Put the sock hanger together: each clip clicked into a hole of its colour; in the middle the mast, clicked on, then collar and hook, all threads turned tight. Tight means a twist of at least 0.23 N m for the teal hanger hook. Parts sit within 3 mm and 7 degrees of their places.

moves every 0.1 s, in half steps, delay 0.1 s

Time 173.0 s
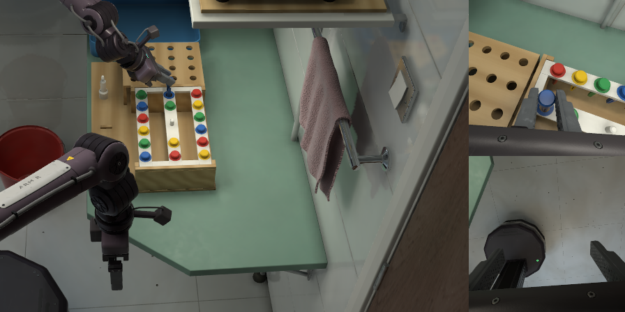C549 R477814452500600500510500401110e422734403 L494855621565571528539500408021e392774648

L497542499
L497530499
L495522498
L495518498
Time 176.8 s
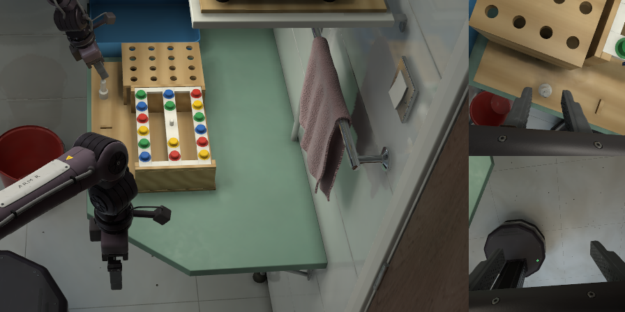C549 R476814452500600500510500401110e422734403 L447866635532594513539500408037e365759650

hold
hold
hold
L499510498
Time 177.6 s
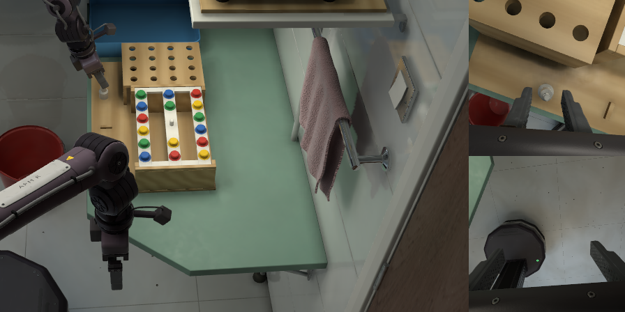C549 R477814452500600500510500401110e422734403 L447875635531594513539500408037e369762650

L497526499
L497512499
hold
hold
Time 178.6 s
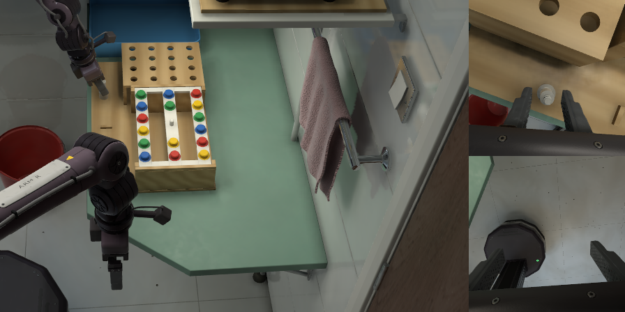C549 R477814452500600500510500401110e422734403 L447881635531594513539500408037e372765651

hold
hold
hold
hold
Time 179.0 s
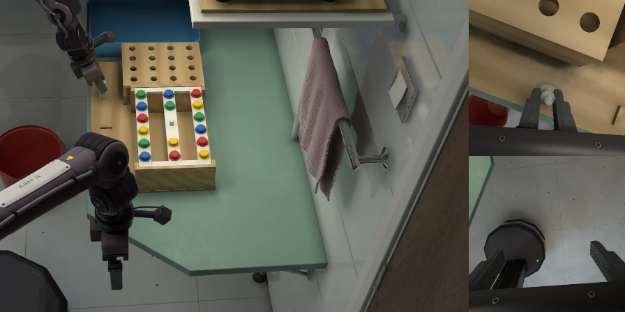C549 R477814452500600500510500401110e422734403 L447881635531594513539500408015e372765651

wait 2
L497480499
L497456499
L499432498
L499416498e461476496
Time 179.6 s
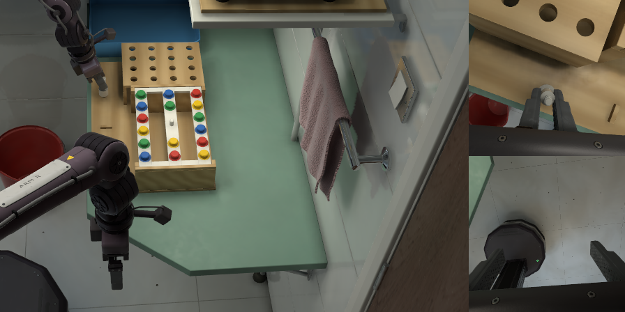C549 R477814452500600500510500401110e422734403 L447876635531594513539500408015e370763650

L499408498
L507410492500502500500
L526432475500504500500
L550456456500508500500
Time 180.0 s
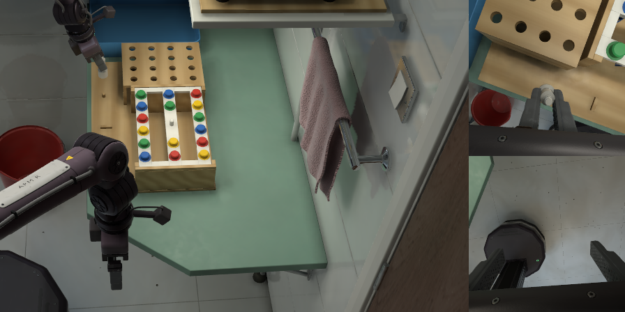C549 R476814452500600500510500401110e422734403 L448857634532594513539500408015e362758649

L565480445500510500500
L569494441500508500500
L570500438500508500500
L569500439502508499500
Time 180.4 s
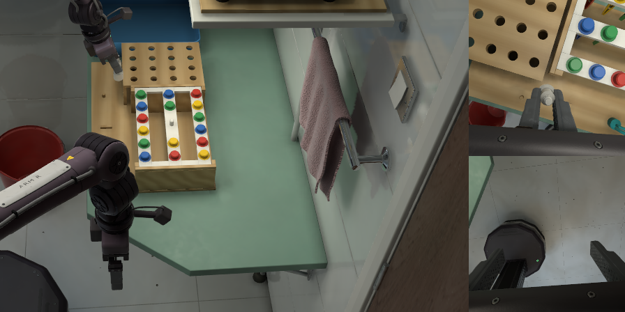C549 R477814452500600500510500401110e422734403 L461851623532594511533500406015e376764651

L569500439502508499500
L569498439500510500500
L569500439500510500500
L569502439499508498500e587518464
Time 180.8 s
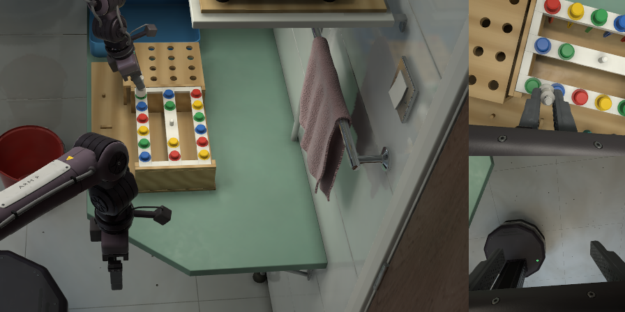C549 R477814452501600500510500401110e422734403 L477851610533594509526500404015e396772647

L569500441499508498500
L564498443500508500500
L548500455500506500500
L532498469501504497500
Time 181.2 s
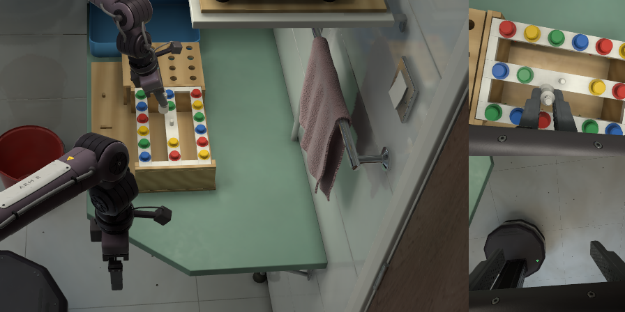C549 R477814452500600500510500401110e422734403 L493852597533594507520500402015e413776639

L514498487
L501498497500502500500
hold
hold
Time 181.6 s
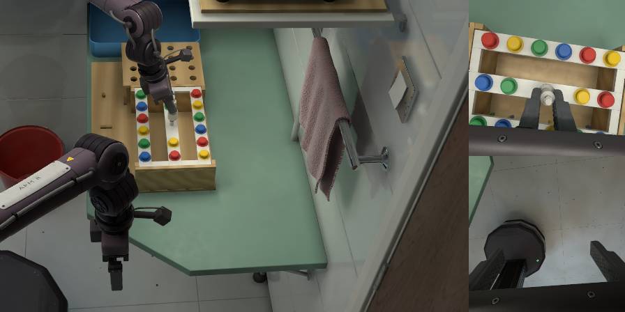C549 R477814452500600500510500401110e422734403 L497852593534594506518500402015e418777636

L497508499
L496518500
L496522500
L496522502
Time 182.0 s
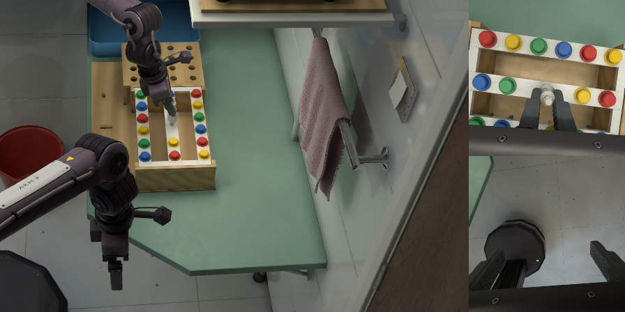C549 R477814452500600500510500401110e422734403 L497854593534594506518500402015e418777636

L496524502
L498522501
L497520499
L497520499
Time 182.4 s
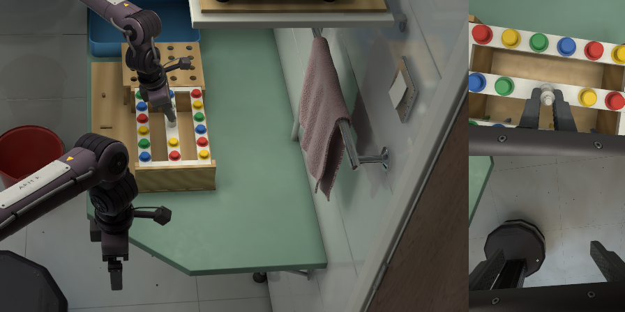C549 R477814452500600500510500401110e422734403 L497859593534594506518500402015e417779636

L497522499
L498518501
L498506501
L497494499
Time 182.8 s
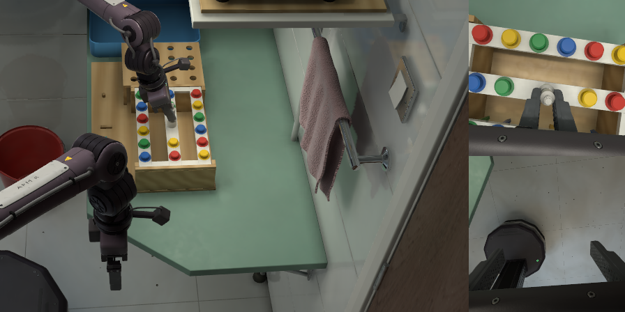C549 R476814452501600500510500401110e422734403 L497859593535594507518500402015e417780636

L497490499
hold
L496492500
hold
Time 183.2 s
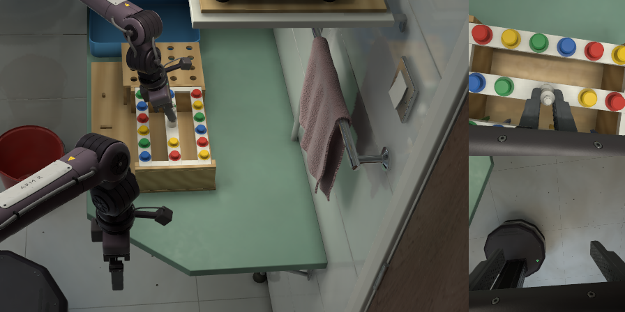C549 R477814452500600500510500401110e422734403 L497859593533594506518500402015e418780636

hold
hold
L497500499500500500526
L497504499
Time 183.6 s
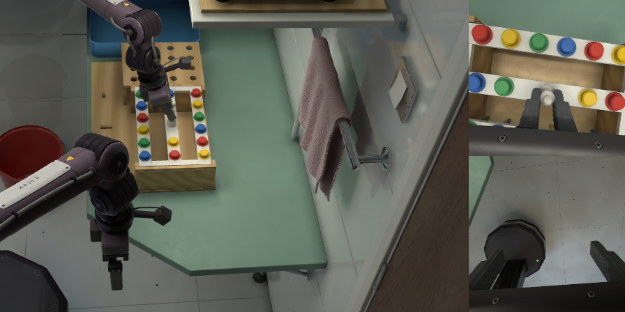C549 R477814452500600500510500401110e422734403 L497859593534594506518500402015e417779636

L498504501
hold
hold
hold
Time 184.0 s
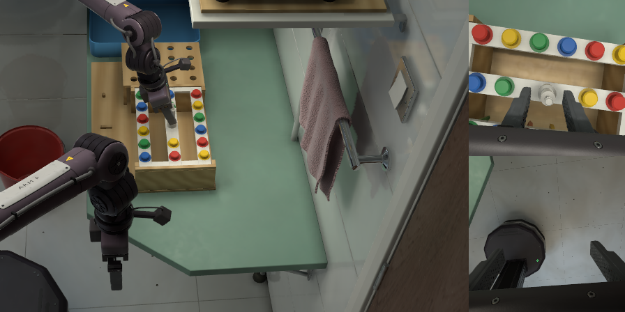C549 R477814452500600500510500401110e422734403 L497859593534594506518500402041e417780636

hold
hold
L496476500500500500495
L495450498e505480502
L484430490e502470508
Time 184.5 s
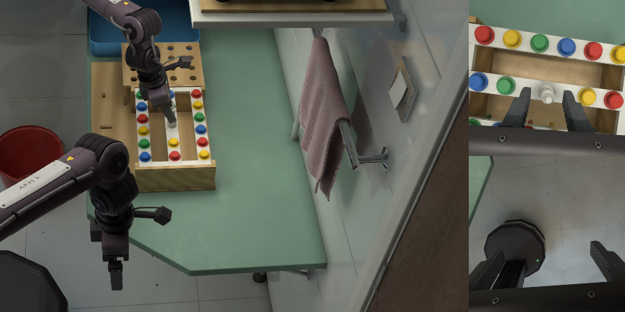C549 R477814452500600500510500401110e422734403 L497856593534594506518500402041e417779636

L470426479500502500500e502462508
L443458458500504500500e499472507
L418498444500504500500e496484506
L408520437499506503500e504490498
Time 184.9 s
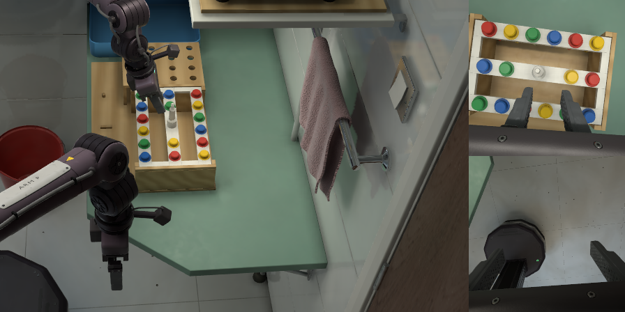C549 R477814452500600500510500401110e422734403 L487845586534594505516500401036e417772638

L410528436499506503500
L410532436500506500500e515512489
L410530436e528504480
L410532436500504500500e534518473
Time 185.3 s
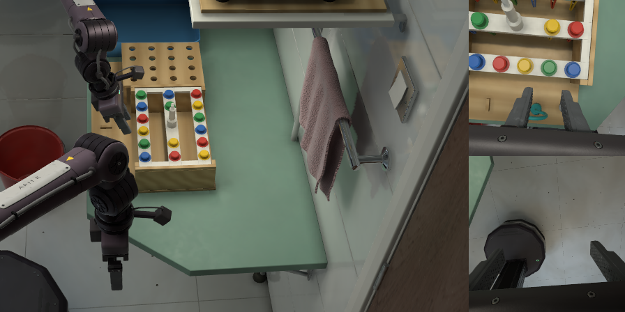C549 R477814452500600500510500401110e422734403 L468851572534594504512500401036e418772637

L418538439500506500500e533538467
L447562452498506501500
L478588468
L507598488
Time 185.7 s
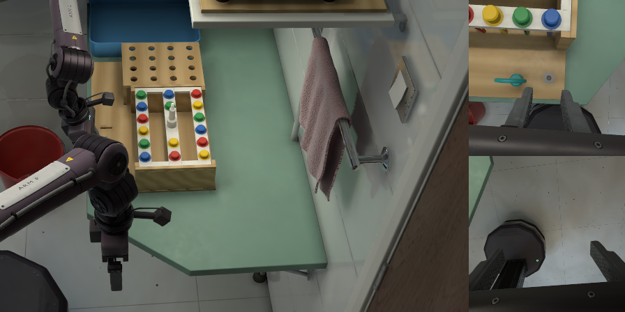C549 R477814452500600500510500401110e422734403 L454863560534594502508500400036e424779631

L524594500500502500500e492532493
L525572506
L520546504
L508522503
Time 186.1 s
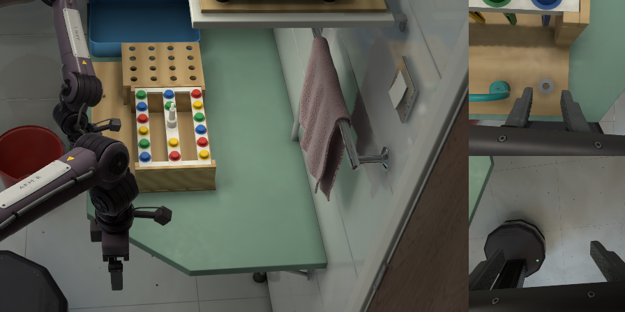C549 R477814452500600500510500401110e422734403 L458882559534594503507500400036e423787628

hold
L501498502
hold
hold
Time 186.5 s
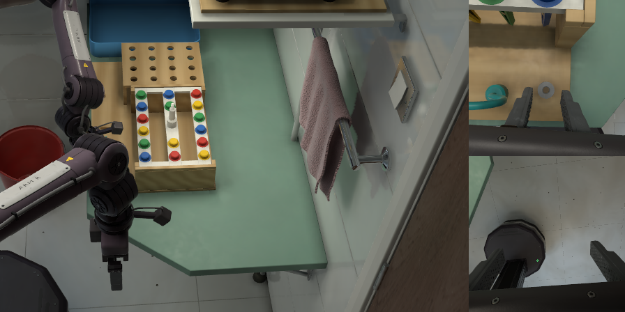C549 R477814452500600500510500401110e422734403 L459883559534594502507500400036e423788628

hold
L505518502
L512532503
L509524505
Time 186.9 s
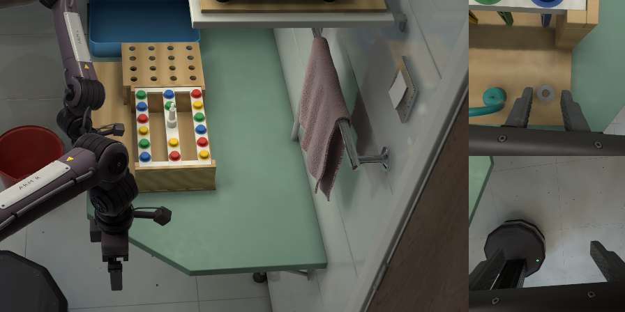C549 R477814452500600500510500401110e422734403 L460886559534594502507500400036e423789628

hold
hold
L497498499
L497498499500500500464
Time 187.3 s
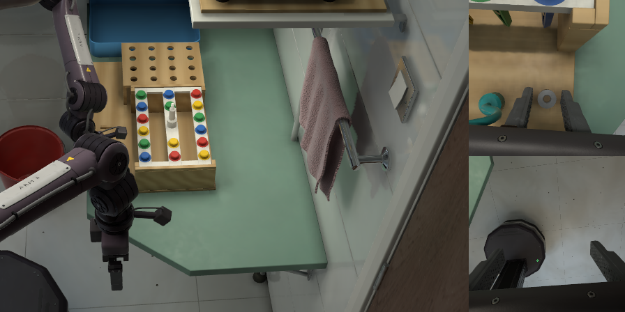C549 R477814452500600500510500401110e422734403 L461888559534594502507500400036e423790627

hold
hold
hold
hold
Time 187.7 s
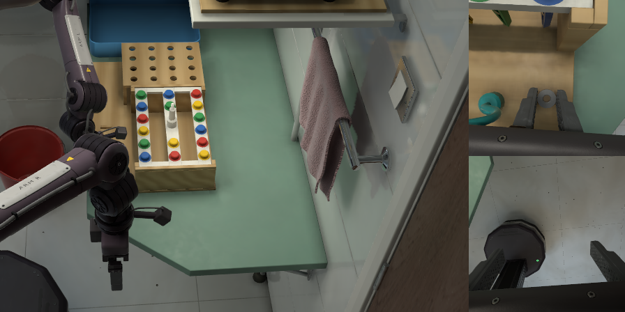C549 R477814452500600500510500401110e422734403 L461888559534594502507500400023e423790627

hold
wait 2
L492480502
L483454501e502482508
L473424499e504474509
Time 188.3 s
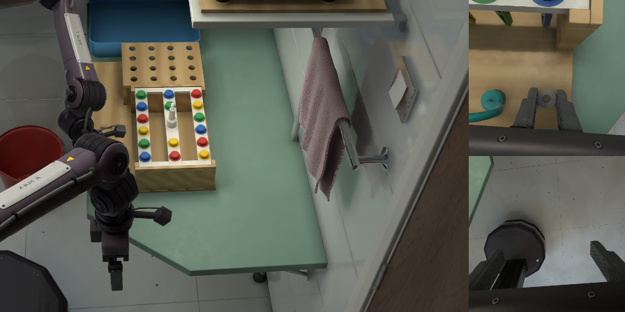C549 R477814452500600500510500401110e422734403 L460885559534594502507500400023e423789628

L466400498e508468507
L471388505e511460506
L488390517e515436508
L530414536e498432519
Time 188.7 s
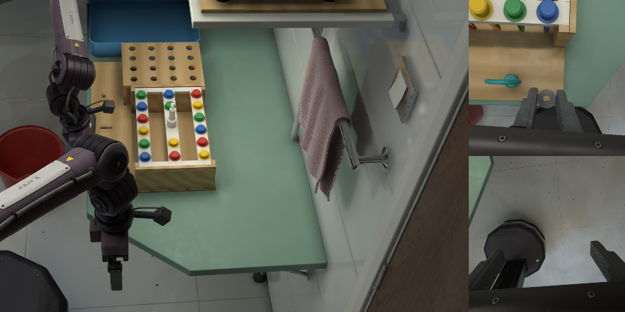C549 R477814452500600500510500401110e422734403 L454863560534594502507499400023e423782630

L570440555e475446532
L591454566
L595458566
L595460566
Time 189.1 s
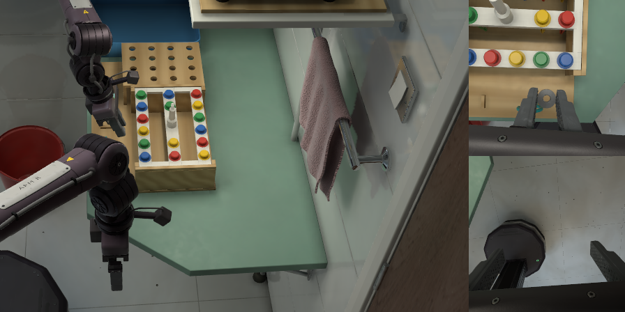C549 R477814452500600500510500401110e422734403 L470850572534594502507500400023e420770636

L595464566
L589478566
L581492568e506488495
L560502553e508496494
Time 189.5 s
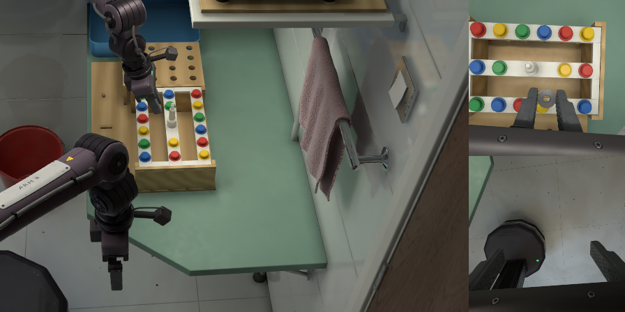C549 R477814452500600500510500401110e422734403 L491844587534594502507500400023e417767638

L537502536e506502495
L515502517
hold
hold
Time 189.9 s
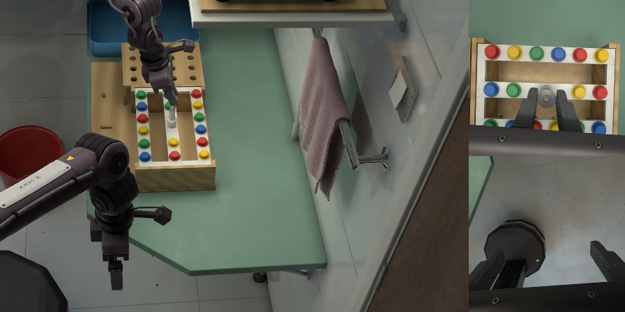C549 R477814452500600500510500401110e422734403 L498845593534594502507500400023e418766638

hold
L496506497500498500500
L495510494
L496512495
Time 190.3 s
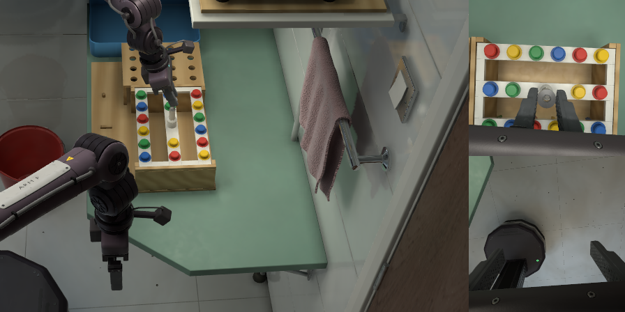C549 R477814452500600500510500401110e422734403 L498846593534594503508500400023e418766638

L497514499
L498518501
L496522500
L497518499
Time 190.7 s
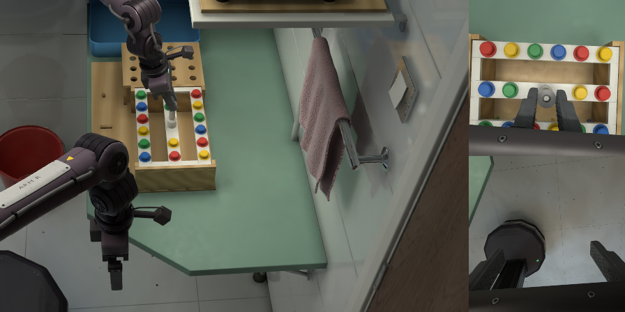C549 R477814452500600500510500401110e422734403 L498849593534594503508500400023e418768637

L497512499
L497506499
hold
hold
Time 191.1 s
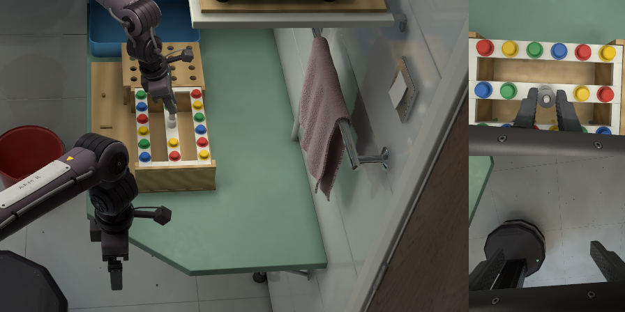C549 R477814452500600500510500401110e422734403 L498852593534594503508500400023e418769637

hold
L497500499500500500511
hold
hold
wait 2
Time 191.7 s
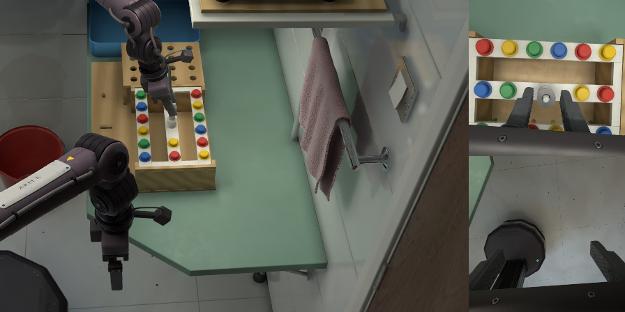C549 R477814452500600500510500401110e422734403 L498852592534594503508500400034e418769637

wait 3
L496476500500500500503
L490454498501504502500
L471460489504522505500
L449480482506540508500
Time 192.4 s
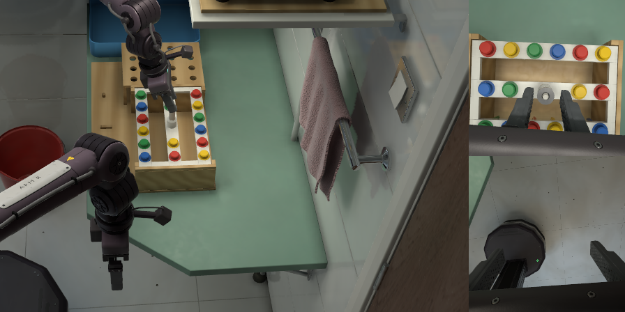C549 R477814452500600500510500401110e422734403 L497847592534594502507500400034e418767638

L443496478507552510500e488486508
L443508478510556511500
L444516480510556511500
L444520480510556511500
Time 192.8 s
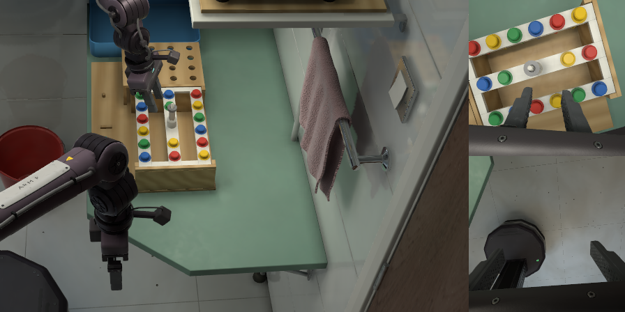C549 R476814452500600500510500401110e422734403 L486845588527596497470505405037e415765640

L444522480510558511500
L444522480509558514500
L444522480509556514500
L446520479510556511500
